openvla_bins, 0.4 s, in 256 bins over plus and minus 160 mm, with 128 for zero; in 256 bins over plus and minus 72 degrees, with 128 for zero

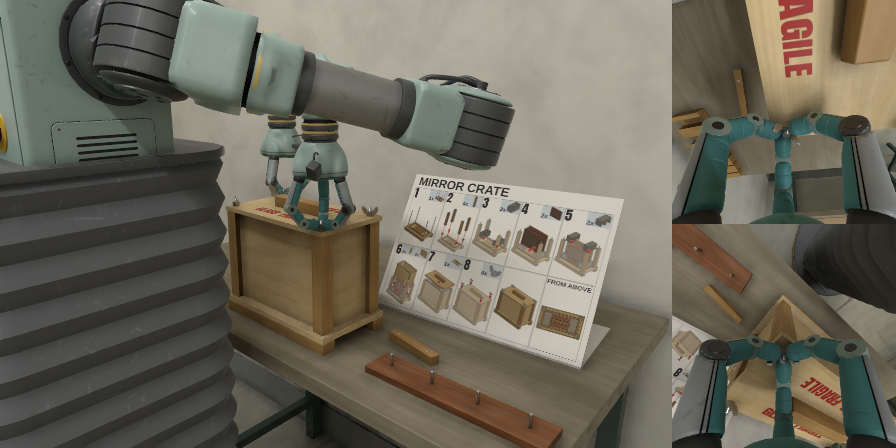R -25 9 873, 0 96 26, -83 -15 55, 9, tips 0 -13 131, 11 5 130, -11 6 132. L -114 -60 1132, 0 97 26, -36 24 -90, 8, tips 0 15 132, 9 -8 130, -8 -6 132. Base. Camera 1261, -1 -97 -26

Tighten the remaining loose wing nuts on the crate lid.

128 128 129 129 167 139 0 128 127 129 129 129 130 128 128 128 129 129 127 128 211 150 1 128 128 128 129 128 129 128 128 128 128 128 128
